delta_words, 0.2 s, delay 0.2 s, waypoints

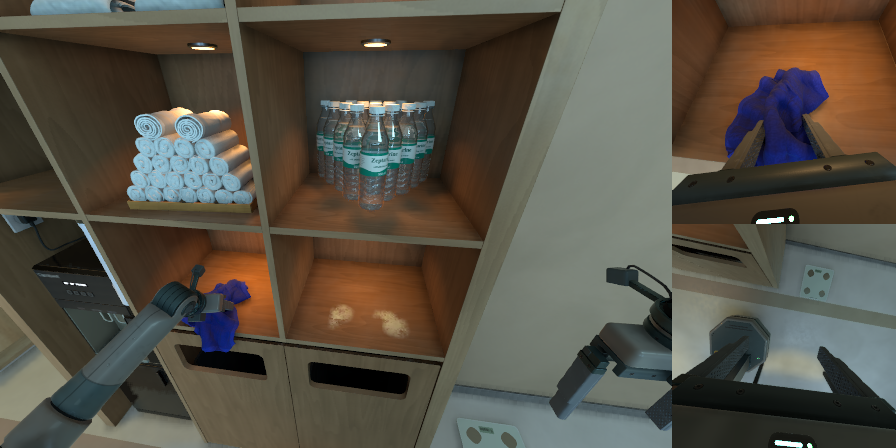R 414 434 197, 0 100 0, 99 0 -10, 128. L -386 637 593, -5 77 64, 100 0 8, 69. Base. Head 6 29. Camera 1508, 0 48 88, 100 0 0

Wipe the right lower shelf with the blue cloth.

R right 0 tipaway 0 L up 1 tipaway 0 close 19 B500500500
